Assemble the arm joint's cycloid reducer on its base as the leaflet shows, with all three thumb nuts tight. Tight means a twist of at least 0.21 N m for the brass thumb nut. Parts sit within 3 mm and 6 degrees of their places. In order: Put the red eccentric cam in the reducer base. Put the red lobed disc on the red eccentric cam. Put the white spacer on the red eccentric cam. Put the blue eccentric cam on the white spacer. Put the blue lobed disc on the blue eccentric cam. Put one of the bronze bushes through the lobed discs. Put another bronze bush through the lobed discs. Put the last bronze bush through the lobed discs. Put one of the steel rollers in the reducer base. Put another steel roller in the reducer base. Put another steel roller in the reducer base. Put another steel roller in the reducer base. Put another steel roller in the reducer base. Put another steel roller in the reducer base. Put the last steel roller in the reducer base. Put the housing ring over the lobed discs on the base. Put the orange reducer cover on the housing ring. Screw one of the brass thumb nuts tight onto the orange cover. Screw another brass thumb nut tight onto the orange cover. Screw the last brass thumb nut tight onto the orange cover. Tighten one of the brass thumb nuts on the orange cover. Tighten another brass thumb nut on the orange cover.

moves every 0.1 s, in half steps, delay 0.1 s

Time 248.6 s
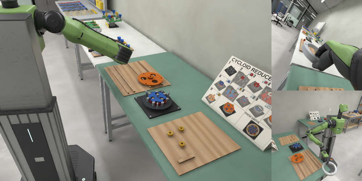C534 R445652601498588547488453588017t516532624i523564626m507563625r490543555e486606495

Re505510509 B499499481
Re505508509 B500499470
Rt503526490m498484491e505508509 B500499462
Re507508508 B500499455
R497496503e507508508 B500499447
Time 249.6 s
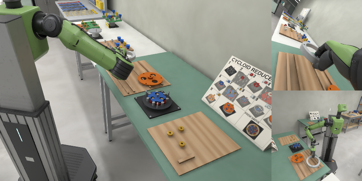C534 R487652565515588544521453586017t514532624i525563626m507564626r490543555e487606451

Rt506525491m498483491e510506505 B500499420
Re508508506 B499499421
Re507510504 B499499420
Re507510504 B499499421
Re507510504 B499499423
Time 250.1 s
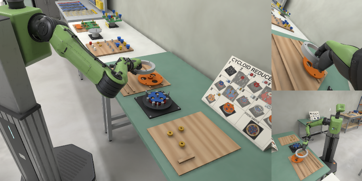C534 R510652525528588537546454575017t516531624i524563626m505563625r490543555e476605417

Re507510504 B499499427
Rt502526490m500485492e509510503 B500499431
Re509510501 B500499436
Re509510501 B499499443
Re509512501 B499499450
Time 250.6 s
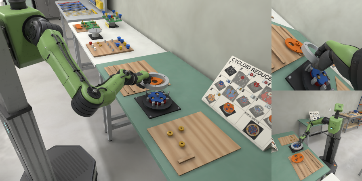C534 R520652488536588529564454561017t516531624i524563626m505563625r490543555e459605392

R498496507e509512501 B499499457
Re509512501 B499499466
B499499475
Re499510502 B499499483
Re508508500
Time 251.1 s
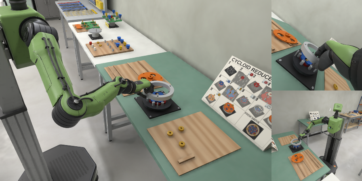C534 R520651470540588525571453553017t516531624i524563626m505563625r490543555e447606382

R500498506e518504497
Re518502497
Re518502497
Re518502497
Rt502526491e518502497
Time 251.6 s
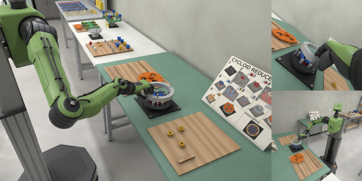C534 R520652470540588524571453552017t516531624i524563626m505563625r490543555e447607382

Re518502497
Re518502497
Re518502497
Re518502497
R498496501501500498500 B500500500
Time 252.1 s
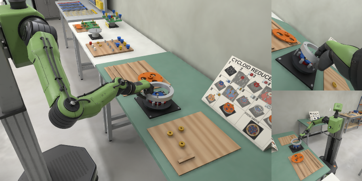C534 R520652470540588524571453553017t515531624i524563626m505563625r490543555e447607382

Re500500500
R498494501
R503458510503500495500e525468494
R508412519500498494500e566416484
R507408523500498492500e568410490
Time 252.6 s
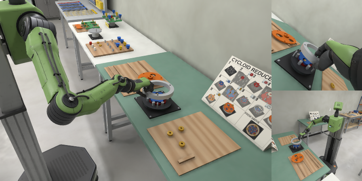C534 R520643470540588524570453554017t515531624i524563626m505563625r490543555e451596381

R503430522499498490500e542438500
R497454518501496491500
R498468513501496491500e513482502
R499482509
Re506500500
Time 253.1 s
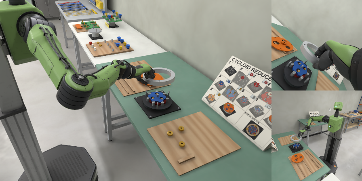C534 R520631474544587523567451556017t514531624i524562626m505564625r490543555e458586381

R501494504503498497500e506494500
Re513490500
Re511494501
Re509498501
Re509498501
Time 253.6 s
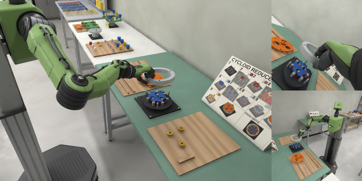C534 R521631474543587524567451556017t514531624i524562626m505564625r490543555e457585381

Re509498501
R498496501
Re498506501
R498498501
R499508502e490520501
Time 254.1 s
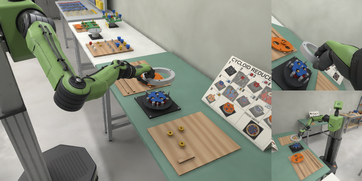C534 R520631473544587524566451556017t514531624i524562626m505564625r490543555e454588381

R499522504e504524501
R501536504e504542501
R501540504e496552501
R499538504t506526490i497486495m500484491e494554502
R499536504e496552501
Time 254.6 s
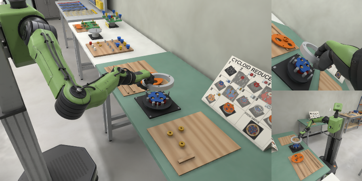C534 R520641473543587524567451557017t514531624i524562626m506564625r490543555e454598381

R499534504e499546502
R501538504e496548501
R499538504e498548501
R499536504e501546502
R499526504e508530500
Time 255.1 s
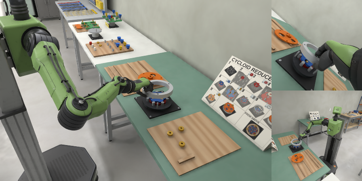C534 R520653473543587524567451557017t515531624i523562626m506564625r490543555e455609381

R499512504e504524501
Re496516501
R499496502
Re494514502
Re506504500
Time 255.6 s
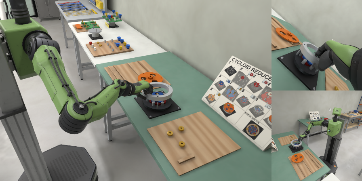C534 R520655473544587524566451556017t515531624i523562626m506563625r490543555e453612381

R501498502
Re498506501
R499496502
R499470504
R507428508504502501500e557396495
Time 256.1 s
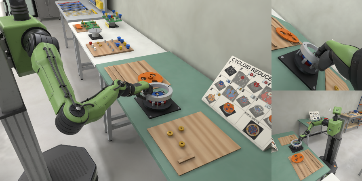C534 R520653473544587524567451556017t515531624i523563626m506564625r490543555e452610381

R508426512505504503500e571374499
R505458509506504505500
R503486503507502502500e509480503
R500506500508502500500e496520499
R500510500
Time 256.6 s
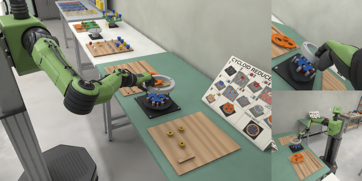C534 R521644474539588526571453553017t515531624i523563626m506563625r490543555e461593381

Re491524499
Re500504500
Rt503526490i498485494e509496501
Re509494501
Re509494501
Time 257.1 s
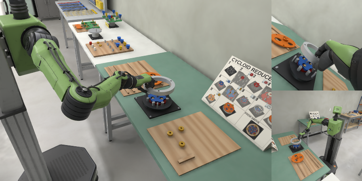C534 R521645474540588527571452552017t515531624i524562626m506563625r490543555e459596381

Re509494501
R499496502e509494501
R498496501
Re500500500
Re506498500
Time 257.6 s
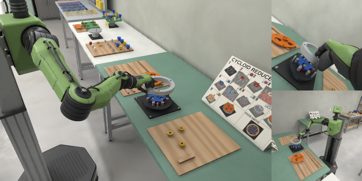C534 R521645474540588527570452552017t515531624i524562625m506563625r490543555e458597381

R499502504e513496500
R501516504e515504502
R501532504e504534501
R499540502e496554499
R499540502e494556500
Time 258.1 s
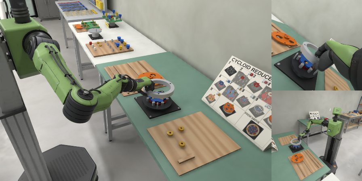C534 R521652474539588526571453552017t515531624i524562625m506563625r490543555e459602381

R499532502e500542500
R499518504e500526500
hold
Re494516500
Re502504499
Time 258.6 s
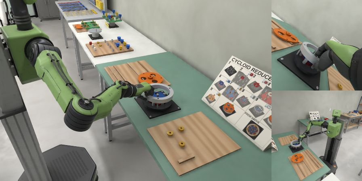C534 R521657474540588527570452552017t515531624i524562625m506563625r490543555e458609381

Re509496501
Re511494501
R501496502
Re500502500
R498496501503498497500
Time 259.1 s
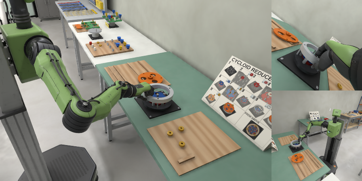C534 R521657473540588527570452552017t515531624i524562625m506563625r490543555e457610381

Re498504501
Re508498500
Re515494500
Re516492499
R499490504e519486500
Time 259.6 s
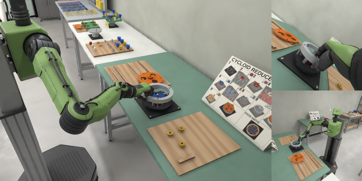C534 R521657473540587528570451552017t515531624i524562625m506563625r490543555e455611381

R500482508e526474502
R500482508e518488503
R502494506505500496500e499516502
R501506502507500496500
R499512502507498496500e482542501
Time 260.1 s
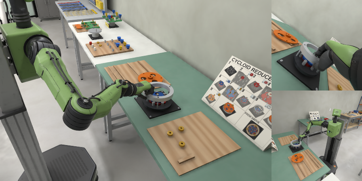C534 R521656474540587529570451552017t515531624i524562625m506563625r490543555e456610381

R499510504e496524501
hold
R501496504e494514502
R497502503503500497500e498518501
R499510502503500497500e502522501
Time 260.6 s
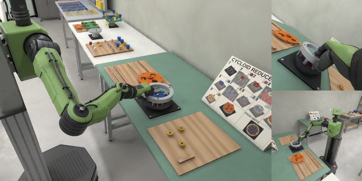C534 R521658474540587530569450552017t515530624i524562625m506563625r490543555e454614381

R501510504e494530502
R502506501503500495500e490530503
R501504502e492522502
Re496514501
hold
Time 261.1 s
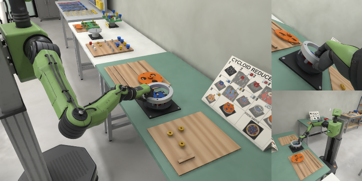C534 R521660475541586531569449552016t515530624i523562625m506562624r490543555e453618381

Re498506501
Re508500498
Re517494495
R502500499e517492495
Re517492495
R499500498
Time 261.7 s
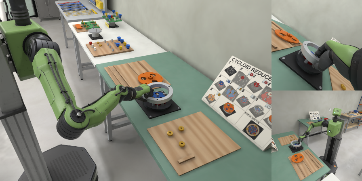C534 R521660475541586531568448551016t515530624i524562625m506562624r490543555e451620382

Re500500500
R498498499501500498500
Re500504500
Re508502498
Re515500495
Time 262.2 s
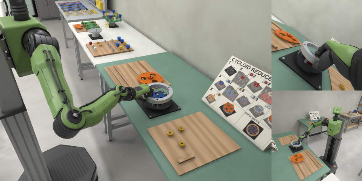C534 R521660474542585531568448552016t515531624i524562625m506563624r490543555e447620383

Re515500495
R500494500
R500488500e508488498
R500486500502502499500e517484493
R499488504e515492495
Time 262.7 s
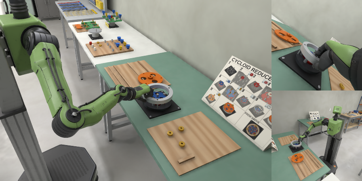C534 R521659473541586531569449552017t515530624i524562625m506563625r490543555e448617382

R499490504e508496500
R499494504e502502501
Re501502502
hold
Re499508502
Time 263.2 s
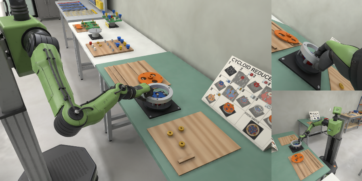C534 R521658473540586530569449551017t515530624i524562625m506563625r490543555e448617382

Re508506500
Re515504495
R501496502
Re499506502
R499494502
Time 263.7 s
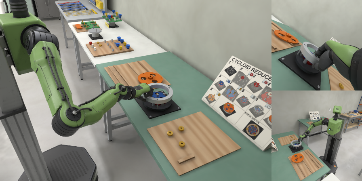C534 R521658473541586531569449551017t515530624i524562625m506563625r490543555e445617383

R499488502e504498499
R501486504e515490493
Re513500496
R501494504
Re501508502
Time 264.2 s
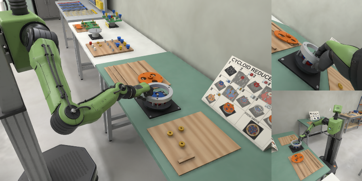C534 R520656473540586531569449551017t515530624i524562625m506563625r490543555e445615383

Re510506497
Re517504495
Re519502494
R501496502
Re499504502
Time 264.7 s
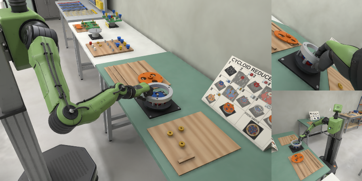C534 R520656473541586531569449551017t515530624i524562625m506563625r490543555e443615384

R501480502
R509450501501500498500e537450484
R509448503e547446481
R504476505e525480492
Re504502501
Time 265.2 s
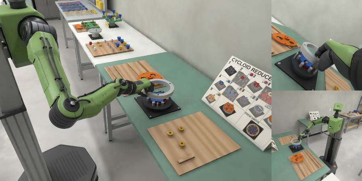C534 R521649472540587530569450552017t515530624i524562625m506563625r490543555e448606382

hold
R499494504e502508501
Re512504498
Re517504495
Re517504495
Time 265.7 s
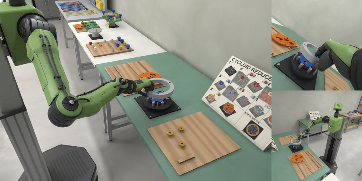C534 R521649472540586531569450552017t515530624i524562625m506563625r490543555e446606383

Re517504495
Re517504495
Re517502495
R504484505501500498500e527486492
R506468506e541466490
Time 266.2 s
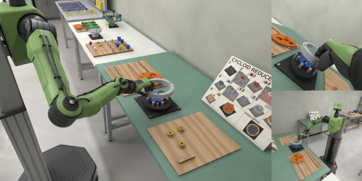C534 R521648472540586530569450552017t515530624i524562625m506563625r490543555e448604382

R505460509e537458493
R503458510501500498500e530454497
R500444513501500498500e546424499
R499428517502500499500
R500446515501500498500e538424507
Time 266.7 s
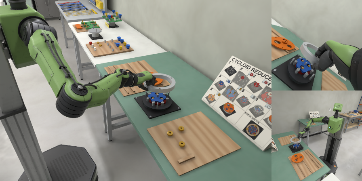C534 R522636474538588529570452553017t515530624i524562625m506563625r490543555e460584381

R500478508e523460507
Re509492503
hold
Re498508499
Re504498501
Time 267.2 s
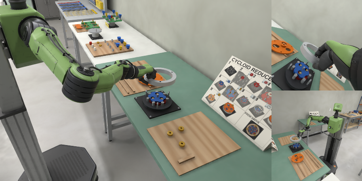C534 R522632475538588529570452553017t515530624i524562625m506563625r490543555e461581381

Re509492503
Re509490503
R498494501
Re502496501
Re507494502 B500500503
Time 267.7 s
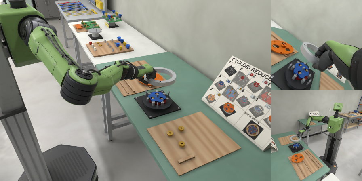C534 R522631475538588529570452553017t515530624i524562625m506563625r490543555e460582381

Re511492503 B500500513
Re511490503 B500500524
Re511490503 B500500525
Re511490503 B500500514
R499496502e509492503
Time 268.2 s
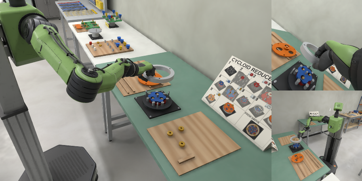C534 R521632484537588531567452557017t515530624i524562625m506563625r490543555e466582387

Re509492503
Re509492503
Re509492503
Re509492503
Re509492503
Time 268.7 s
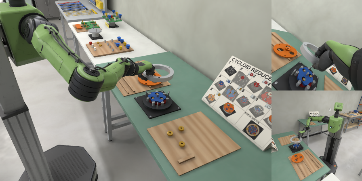C534 R521632484537588531567452557017t515530624i524562625m506563625r490543555e465582387

Re509492503
Re509492503
Re509492503
R498496501
Re500500500
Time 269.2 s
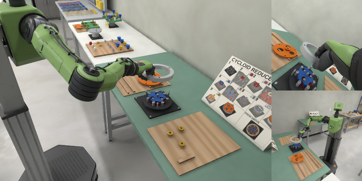C534 R521632484537588531567452557017t515530624i524562625m506563625r490543555e465582386

Re504496501
R499488502
R499472504
R499456504e514448504
R499446502e516436504
